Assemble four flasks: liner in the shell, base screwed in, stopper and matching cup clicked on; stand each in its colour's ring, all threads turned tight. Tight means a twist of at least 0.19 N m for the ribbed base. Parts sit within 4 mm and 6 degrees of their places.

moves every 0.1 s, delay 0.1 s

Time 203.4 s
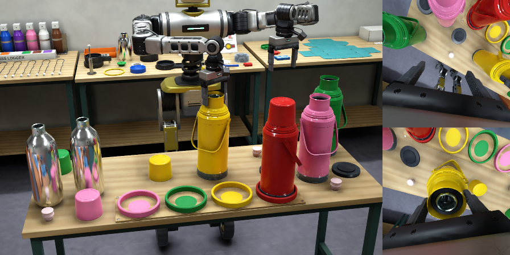C525 R520669675501600500423500437095e453618703 L587645703500600500411500455097e623605764

hold
hold
R499488500 L497511501
R499474500 L495523502500500500494
R495464501499500500500 L492535503
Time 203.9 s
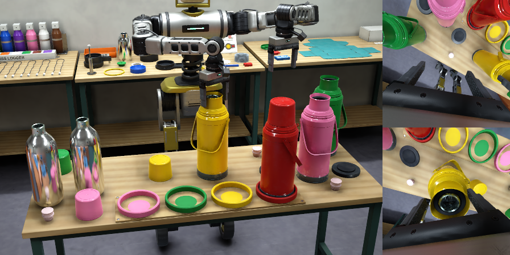C525 R520668675500600500423500437097e453618703 L587647703500600500411500455097e623605764

R489462501 L490543504500500500494
R474466501 L488549504
R461473503 L488550504500500500495
R451482503 L488549505e500513497
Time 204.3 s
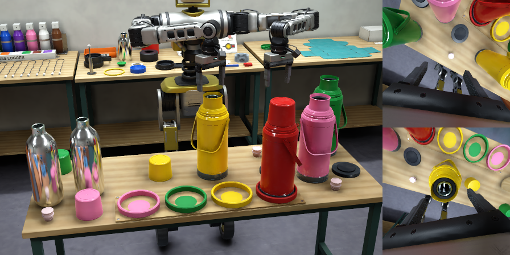C525 R514652675501600499423500437097e448610703 L583664704500600500411500455085e623612763

R447488504 L488549505499500500495e499512496
R445493504e449492511 L488549504
R445495504e450490515 L488549504500500500495
R445497504e453495517 L488548504
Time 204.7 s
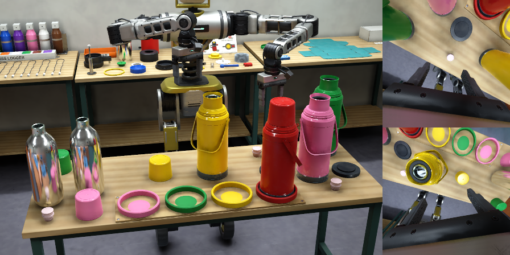C525 R492647677501600499422500437097e427608706 L577686706500600500411500455075e623617761

R445499504 L488549505500500500495
R444499503 L488549504
R444500503 L488549505500500500495
R445500504 L489548504
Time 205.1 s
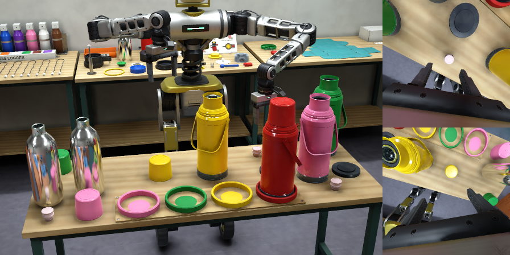C525 R468645679501600499423500437097e407607715 L572707708500600500411500455065e619625756

R449500504 L490545504
R459500503 L492535503
R471500502 L494524502
R485500501 L497512501
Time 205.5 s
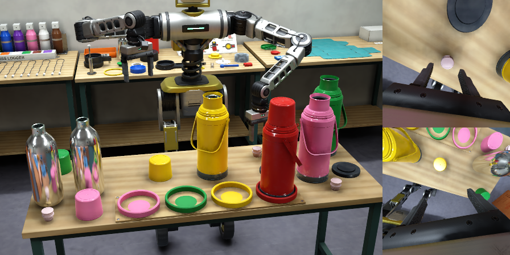C525 R447646680501600499423500437097e393610725 L568725710500600500411501454060e615635751

hold
hold
hold
hold
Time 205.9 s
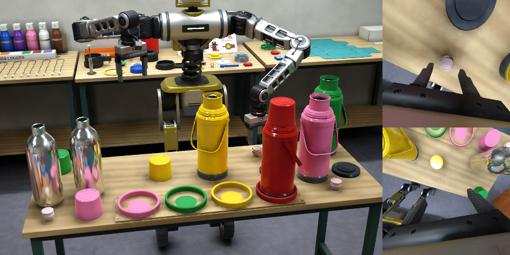C525 R443646680501600499423500437097e391611727 L567729710500600500411500454060e614636750

hold
L500507500
L500515499500500501500
L500519500
L500517500
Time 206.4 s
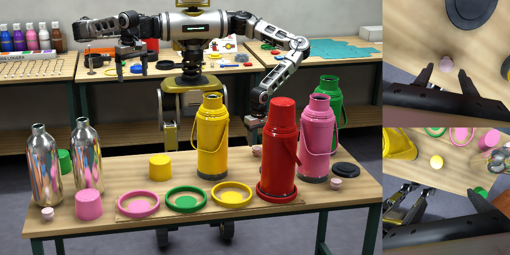C525 R443646680501600499423500437097e391611727 L567731710500600500411500455060e613638750

L500511500
L500506500500500500460
L500503500499500500460
L500502500500500500460
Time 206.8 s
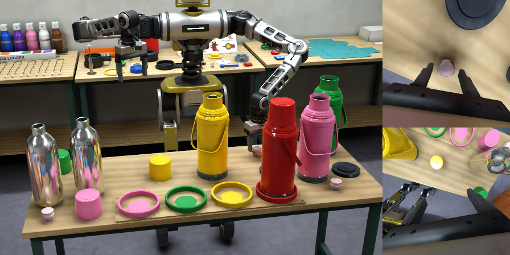C525 R443646680501600499423500437097e391611727 L567737710499600500411500454058e612641749

L500501500500500500490
L500502500500500500490
L500501501500500500490
hold
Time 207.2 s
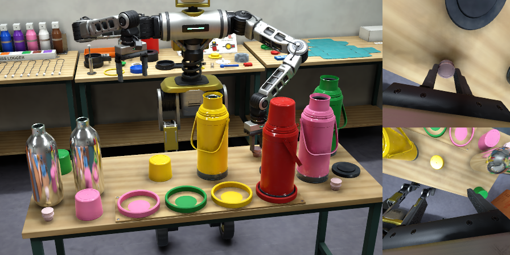C525 R443646680501600499423500437097e391611727 L567737710500600500411500455037e612641749

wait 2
L500489500
L498475499
L494460495
L490452493
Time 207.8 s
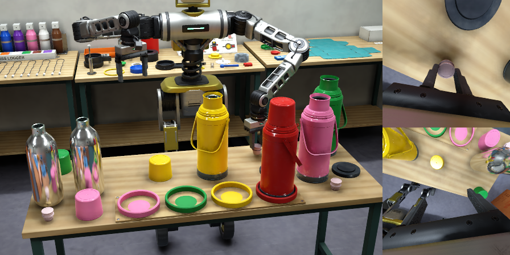C525 R443646680501600499423500437097e391611727 L567732710500600500411499455037e613638750

L486448489
L484448488e497477490
L481449487e494475487
L480450486
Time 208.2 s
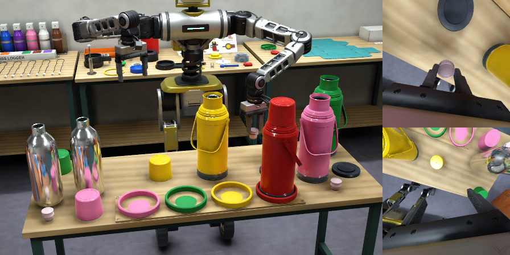C525 R443646680500600499423500437097e391611727 L561711706500600500411499455037e614629748

L480451485
L480451485
L480451485
L479451485
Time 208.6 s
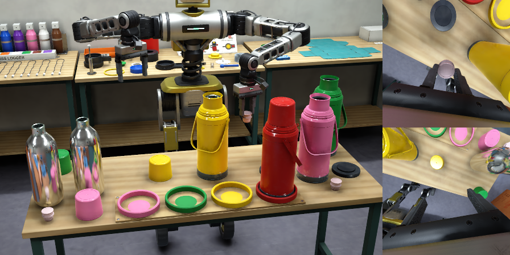C525 R443645680501600499423500437097e391611727 L553689700500600500411500455037e610620742

L479451485
L479452484
L477453483
L475455482
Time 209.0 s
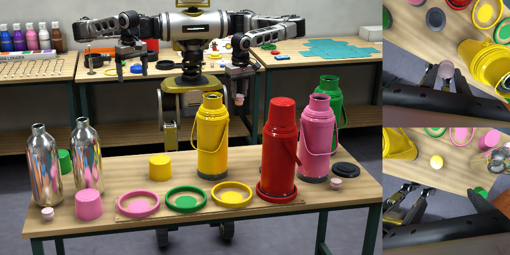C525 R443645680500600499423500437097e391611727 L544668693500600500411500454037e602611736

L472460480
L468468477e462480483
L465482475
L464495474
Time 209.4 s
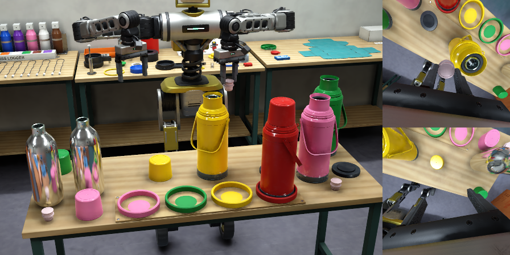C525 R443645680500600499423500437097e391611727 L532651685500600500411500455037e588603729

L470504477
L478506483
L489504491
hold
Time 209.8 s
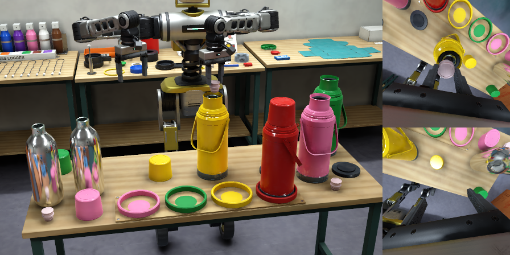C525 R443646680500600499423500437097e391611727 L519650675500600500411500455037e572602723

L500501500
hold
hold
hold
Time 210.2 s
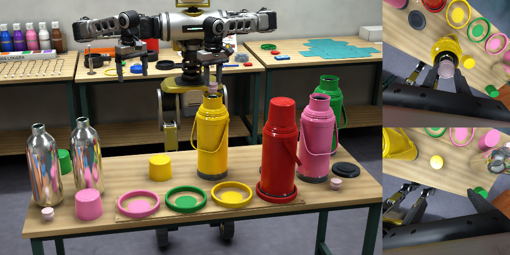C525 R443646680501600499423500437097e391611727 L518651675500600500411500455037e571603723

L501503499
L501507499
L500512499
L500515500
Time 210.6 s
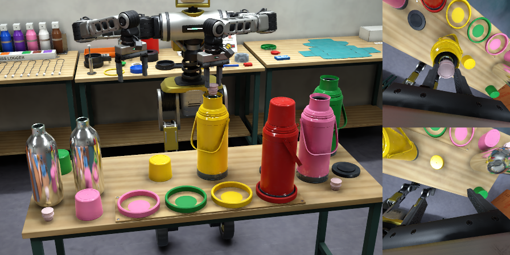C525 R443646680501600499423500437097e391611727 L518653674500600500411500455037e572603723

L500515500
L500515500
L500516500
L501516500
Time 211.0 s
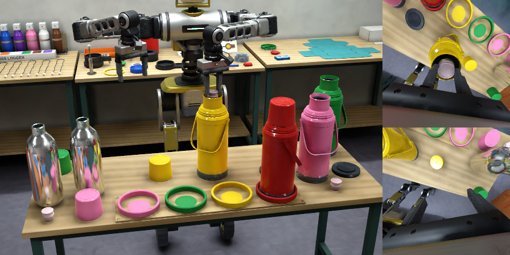C525 R443646680501600499423500437097e391611727 L518659674500600500411500454037e572606722

L500513500
hold
hold
hold
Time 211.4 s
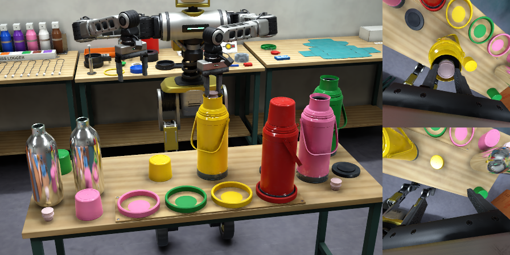C525 R443645681501600499423500437097e391611727 L518660674500600499411499454037e572607722

hold
L501507500
L501501500501500500510
L500500500501500500508
L500498500
L500497500
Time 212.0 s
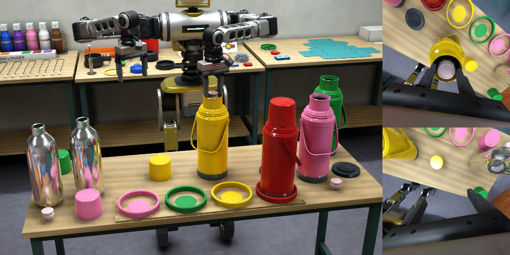C525 R443646680501600499422500437097e391611727 L518660674500600500411500454046e572607722

hold
hold
hold
hold
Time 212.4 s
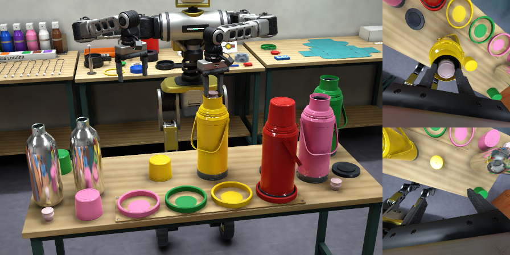C525 R443645680501600499423500437097e391611727 L518659674500600500411500454045e572607722

hold
L501491500
L503482501
R500500500 L510476503
L519477505
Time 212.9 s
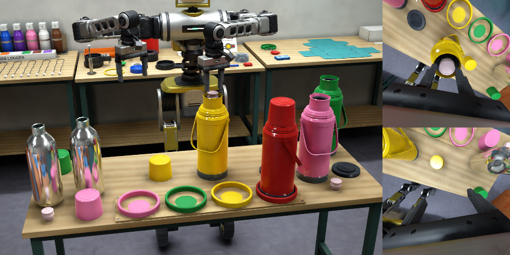C525 R443646680501600499423500437097e391611727 L519654675500600500411500454045e572605723

L530480508
L538485509
L541490510
L538493510
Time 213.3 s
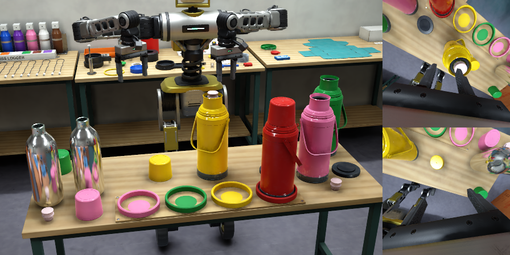C525 R443645680501600499423500437097e391611727 L533647678500600500411500454045e583601727

L530496508
L521498505
L510500503500500499500
L503500501
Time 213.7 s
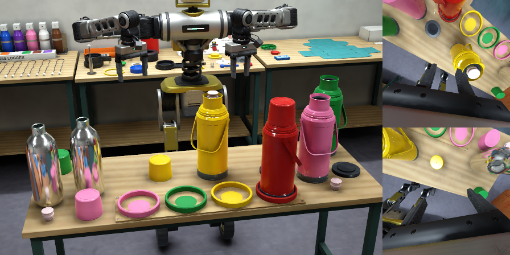C525 R443645680501600499423500437097e391611727 L544645681500600500411500454045e593601732

hold
hold
B501500500
B509500500
B524500500
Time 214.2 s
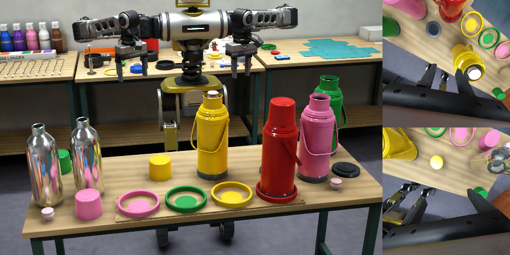C525 R443645680501600499423500437097e391611727 L545645681500600500411500454045e594601732

B540500500
B549500500
B550500500
B544500501
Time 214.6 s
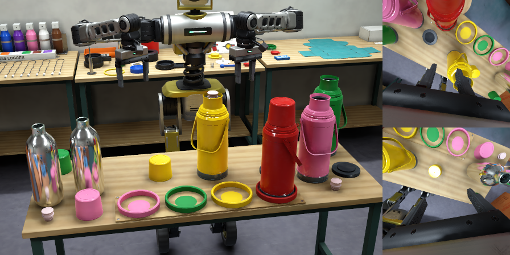C525 R446646663501600499422500437097e394611713 L547645663500600500411500454045e596601718

B531500501
B514500500
hold
hold
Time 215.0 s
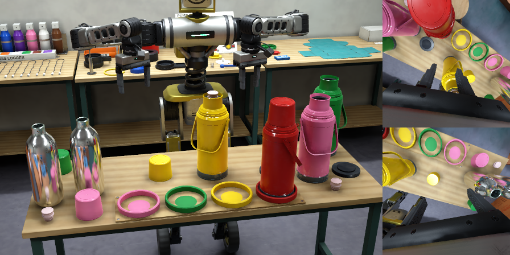C525 R448646651500600499423500437097e396611698 L549645652500600500411500454045e598601704

hold
hold
hold
hold
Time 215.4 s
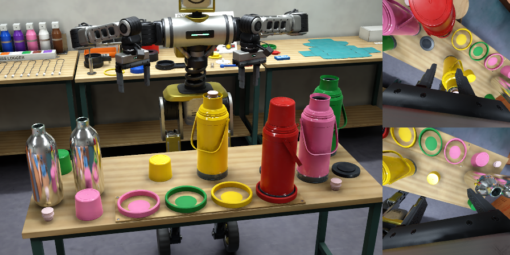C525 R448646652501600499423500437097e396611699 L549645653500600500411500454045e598601705

R503511503499498499500 L511500502
R506523505499495499503 L525500504
R509536508498492498500 L539500506
R512544510497489497500 L548500507
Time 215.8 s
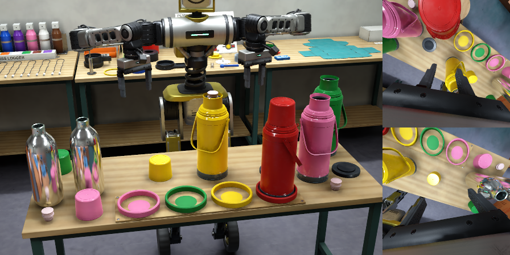C525 R449652654502600498426500433100e395613700 L556645654500600500411500454045e602602707

R513549511497488497500 L552500508
R513549511497487496500 L553500509
R513549511497487496500 L553501508
R512549511497487496504 L553501508
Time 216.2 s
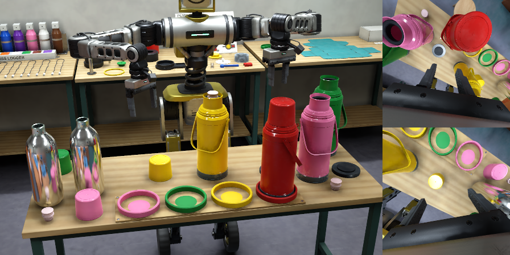C525 R455673658508600494439500420100e392620703 L578645658500600500411500454045e614604717

R513550511497487496500e497512504 L553500508
R513550511497487495500e500513502 L552499508
R513549511498487495500 L551500508e513501520
R513549512498487495503 L549500508e511500519
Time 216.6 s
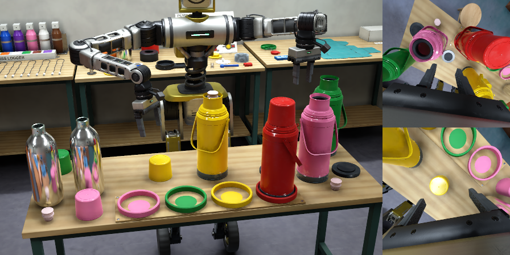C525 R460694663515599492456500410104e391626704 L600645661500600500411500454045e622607727

R513548511498487496500 L539500506500500500500
R512545511498488496500 L527500504
R509535508499491496500 L513500502
R506524505499494497500 L504500501
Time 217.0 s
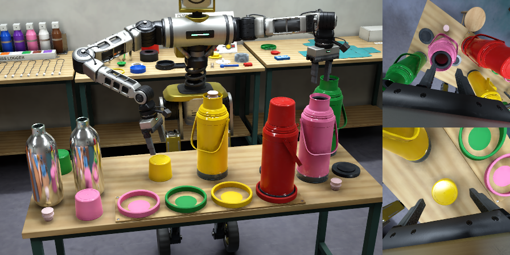C525 R466714668522597494473500404107e394634703 L615645663500600500411500454045e626607733

R503512503 L500500500
R501504501
hold
hold
R499512501
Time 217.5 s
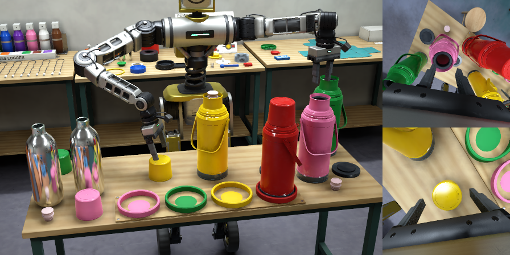C525 R467719669525597494477499403107e395637703 L616645663500600500411500454045e626607733

R499525501501500501500
R500530502
R501526500500500500492
R500518501
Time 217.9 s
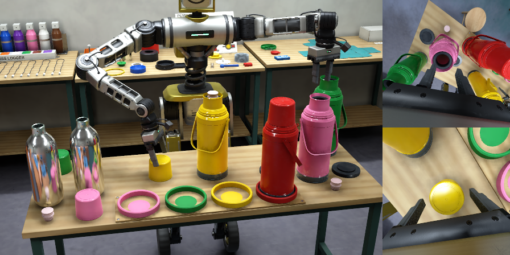C525 R467727669524597495477500403107e397641702 L616645663500600500411500454045e626607733

R499511500500500500492
R500505500
R501503500500500500492
R500501500
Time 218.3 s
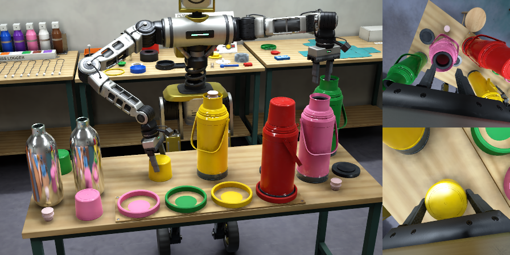C525 R467733669524597495477500403091e398644702 L616645663500600500411500454045e626607733

R500501500500500500492
hold
R500501500500501500492
hold
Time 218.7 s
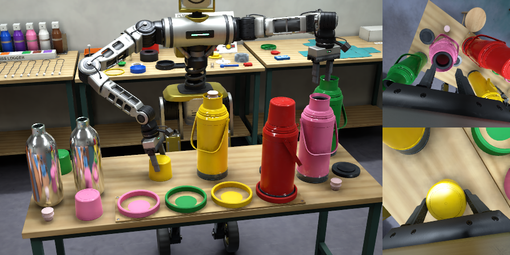C525 R467733669524597494477500403083e398644702 L616645663500600500411500454045e626607733

R500501500500500500500
hold
R500501500500500500492
R500499500
R500488500
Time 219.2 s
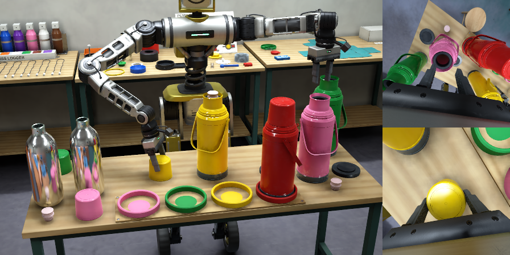C525 R467733669524597494476500403080e398644702 L616645663500600500411500454045e626607733

R501474500500501500500
R503459500500503500500
R505449500500504500500e490478502
R506445501500506500500e492477501
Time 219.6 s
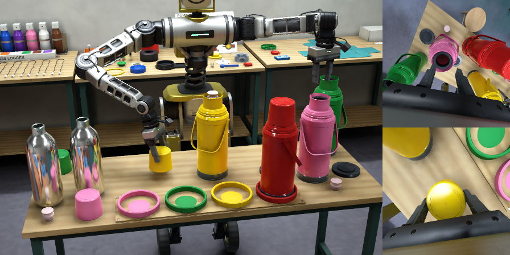C525 R468720669524597493473500404080e396640703 L616645663500600500411500454045e626607733

R507444501500508500500e494480501
R508444501500508500500e497482499
R510445501500508500500e500482496
R513446501500508500500
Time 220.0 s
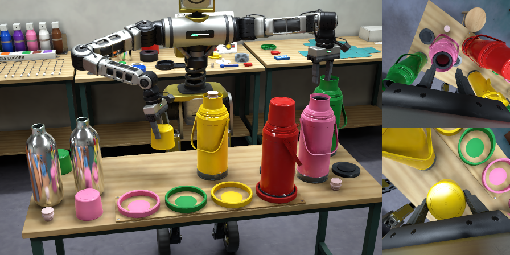C525 R471696670523597490463500407080e393631703 L616645663500600500411500454045e626607733

R516447501500508500500
R519448501501508500500
R521449502501508500500
R523449502500509500500
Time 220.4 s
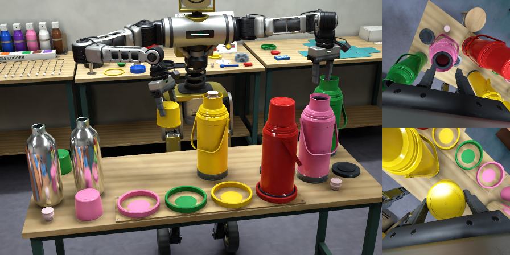C525 R478673670522597488452500412080e396624698 L616645663500600500411500454045e626607733

R525450502500509500500e524476479
R528452502500508500500e527473479
R532455502500508500500
R538463503500508500500
